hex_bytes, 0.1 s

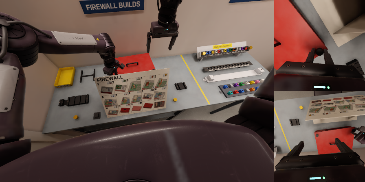R 119 325 439, 0 100 0, -99 0 -17, 110. L -163 552 429, 0 100 0, -50 0 -86, 30. Base. Camera 665, 0 87 49, 100 0 0

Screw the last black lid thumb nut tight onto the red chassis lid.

8008008008008008000008077FD7FD800800800ACF800800800
